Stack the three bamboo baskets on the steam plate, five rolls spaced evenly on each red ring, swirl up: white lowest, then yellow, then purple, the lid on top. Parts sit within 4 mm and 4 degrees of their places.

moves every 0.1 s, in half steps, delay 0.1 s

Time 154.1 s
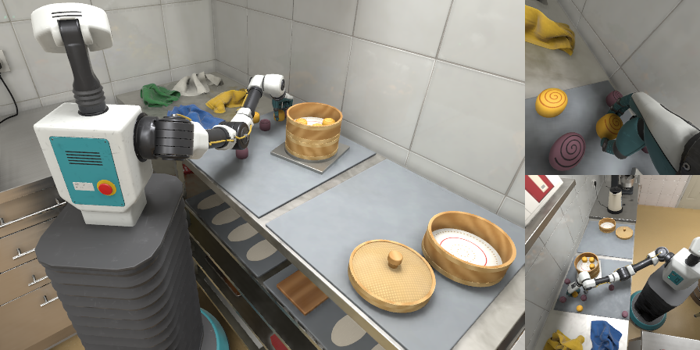C536 R518671609504600508537491592041t515519624i524574626m507575625r490540561l479540554e472647515

R503406480500514500500
R509416469500514500500t501506500i500497499m500497499r499501499
R518424450500516500500
R526426434500518500500
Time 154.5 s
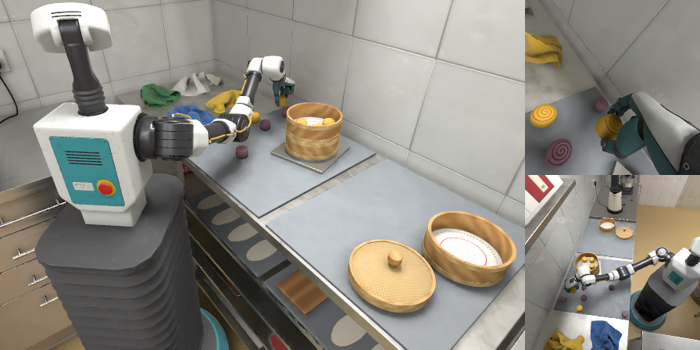C536 R519656606504600508544491589039t515519624i524574626m506573626r490541559l479541553e473643517

R532430417500520500500
R536436408500520500500
R538442398499520501500
R540448394499520501500
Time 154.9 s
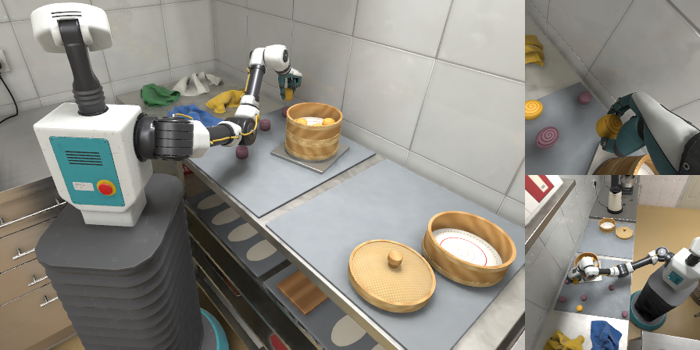C536 R526641590505600508557491582038t516520624i524573625m506573625r490541559l479541553e482646510

R541458395499520501500t499506499i500497500m500497500
R541468398500520500500
R533486413500516500500
R526502431499512501500
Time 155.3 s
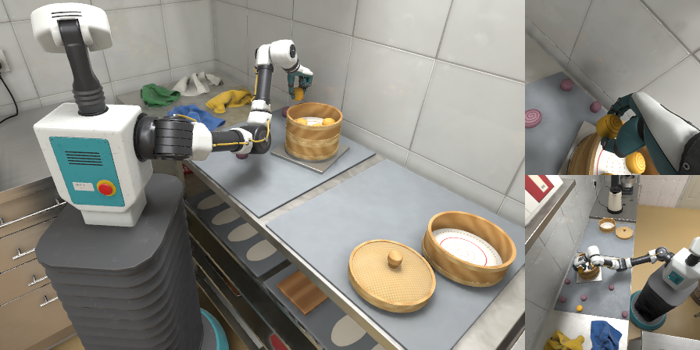C536 R534634570506600507568491573037t515520624i524573625m506573626r490541559l479541553e494648499

R512520458
R505524479
R497518494
Rt501506500i499496500m500496499
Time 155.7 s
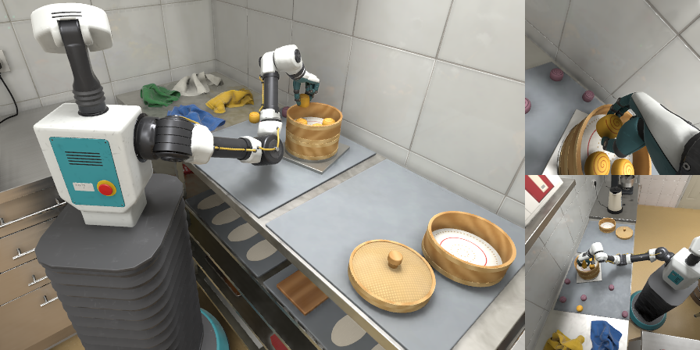C536 R537639562506600506570492571037t514521624i524573625m506573626r490541559l479541553e499651491

hold
hold
hold
R499508496
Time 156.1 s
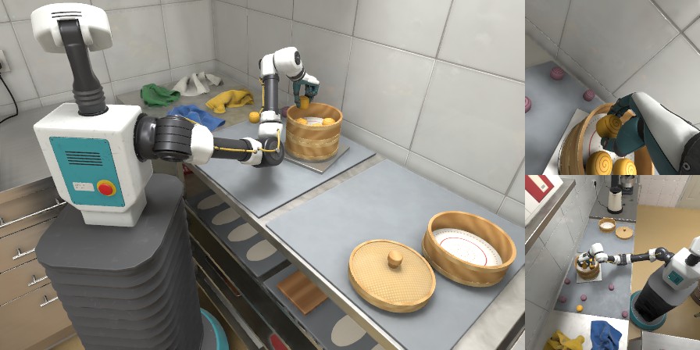C536 R537639563505600506570492571036t515520625i523572626m506572626r490541559l479541553e499651491

R500522494
R500544494
R500556497
R499556499
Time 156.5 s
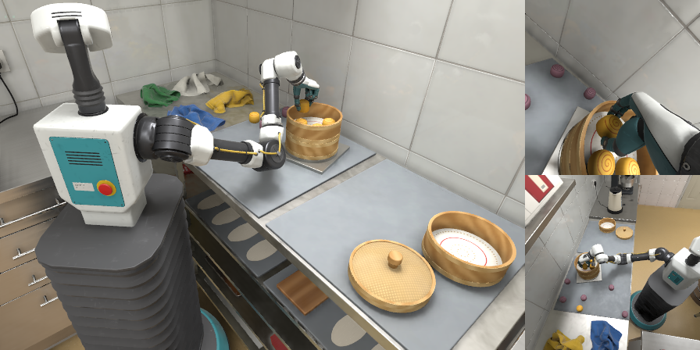C536 R537644562505600506570492571036t515521625i523572626m506572626r490541559l479541553e501653487

R499546499
R496532498
R496520498
R496508498
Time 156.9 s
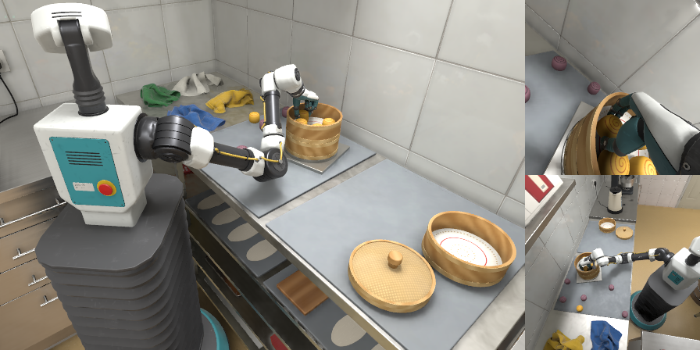C536 R538654562505600506570492571036t515521625i523572626m506571626r490541559l479541553e502657481

R499500499
hold
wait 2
R497498497t500505499i500498500m500498500
R497500497t500502500i500499500m500499500
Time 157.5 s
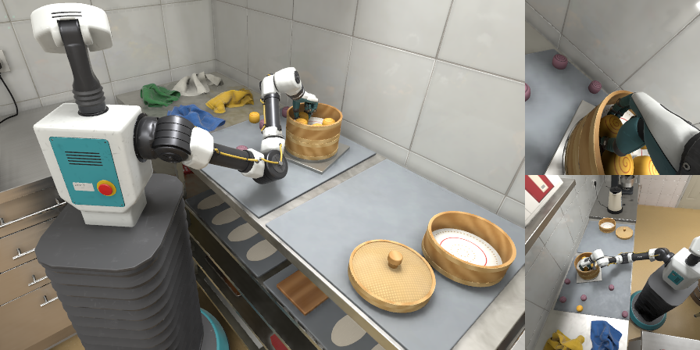C536 R538656562505600506570492571036t515521625i523572626m506571626r490541559l479541553e502658480

Rt500499500i500501500m500501500
Rt500496500i500503500m500503500
Rt500494500i500505500m500505500
R497496500t500491500i500509500m500509500r500500502l500499502
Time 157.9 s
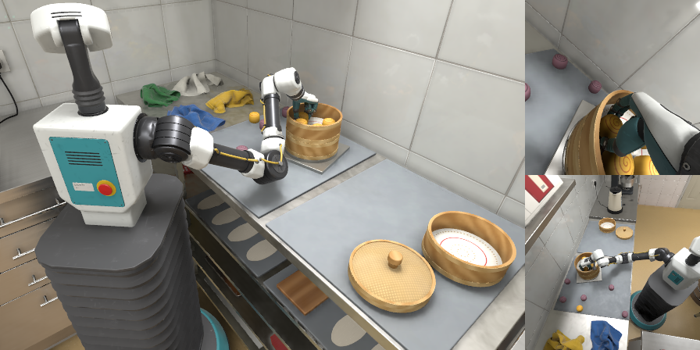C536 R538656562505600506570492571040t515519625i523574626m506574626r490541559l479541553e502658479

R497490500t500494500m500507500l500498503
R496484498t500497499i500504499l500499502
R497470497r500500502l500500502
R497454497l500500502
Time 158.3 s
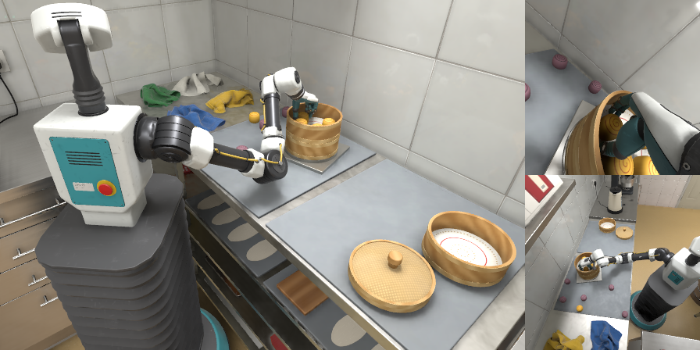C536 R538655562505600506570492571054t515512624i523581625m506582626r490541561l478540555e502658481

R497432500m500500499r500500502
R494418500r500500502l501500502
R489420505t500501500r500500502
R484438512r500500502
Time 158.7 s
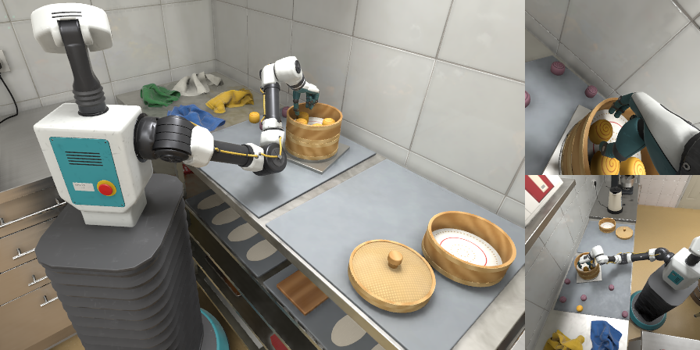C536 R537642562505600506570492571054t515512624i524582625m506581625r490541563l478540558e500652489

R472462529l500500501
R461482543500502497500i500499500
R445506561r500499501l500499501
R432524573
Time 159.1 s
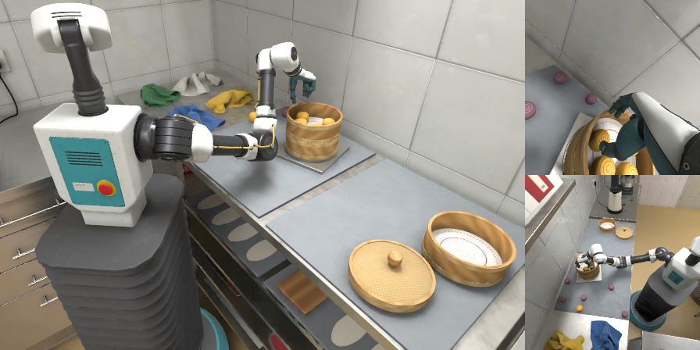C536 R532636569506600506571491570054t515513624i523581625m506582625r490541565l478540559e489650502

R426538581500500500500
R424546583
R424552583
R427554580
